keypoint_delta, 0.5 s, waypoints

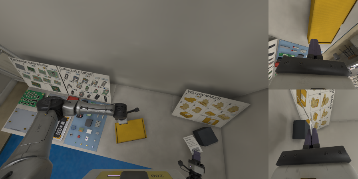R 420 784 -156, 36 10 93, -3 -99 12, 0. L -73 736 61, 3 99 -17, 17 -17 -97, 0. Base. Head 0 69. Camera 920, 0 93 36, 100 0 0

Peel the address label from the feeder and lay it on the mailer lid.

R371496521507503496508512496 L500500500501499495499501504 B500500500 E501500
